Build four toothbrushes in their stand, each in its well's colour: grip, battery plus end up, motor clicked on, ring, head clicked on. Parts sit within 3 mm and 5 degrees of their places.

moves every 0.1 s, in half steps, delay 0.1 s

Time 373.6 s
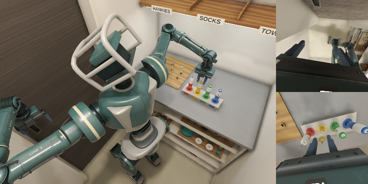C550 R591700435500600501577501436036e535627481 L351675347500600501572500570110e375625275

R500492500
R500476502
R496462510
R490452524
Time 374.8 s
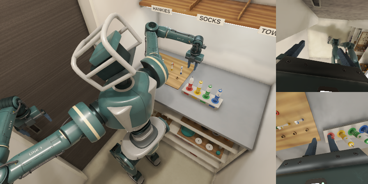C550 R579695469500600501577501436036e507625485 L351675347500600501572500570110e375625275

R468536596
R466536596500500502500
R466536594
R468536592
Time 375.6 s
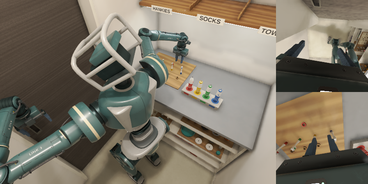C550 R564712512499600500577501436036e497635485 L351675347500600501572499570110e375625275

R470552580
R476556570e516536504
R484556552e520532502
R490550532
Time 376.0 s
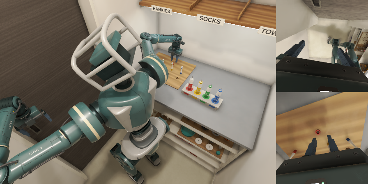C550 R559723525499600500577501436036e500643486 L351675347500600501572499570110e375625275

R496536514
R498520504
R500510500
hold
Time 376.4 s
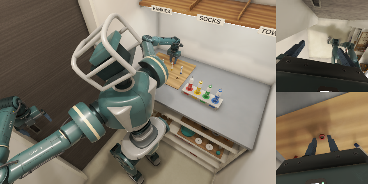C550 R558728527499600500577501436036e501647486 L351675347500600501572499570110e375625275

hold
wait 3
R500510500
R500518500
R500520500
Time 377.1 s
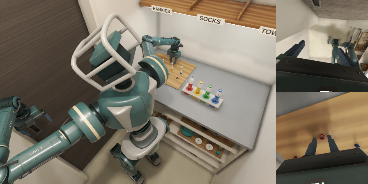C550 R558730527499600501577501436036e502648486 L351675347500600501572499570110e375625275

R500514500
R500508498
hold
R500500500
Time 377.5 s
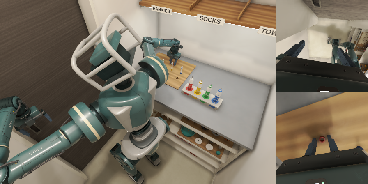C550 R558732526499600501577501436036e502649486 L351675347500600501572499570110e375625275

R500500500500500500478
hold
hold
hold
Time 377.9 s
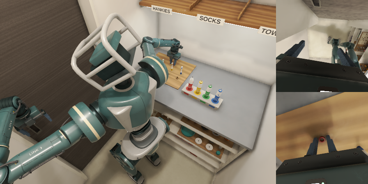C550 R558732526499600501577501436019e502649486 L351675347500600501572500570110e375625275

R500500500500500500492
hold
R500496500
R500482500500500500504
R500464498
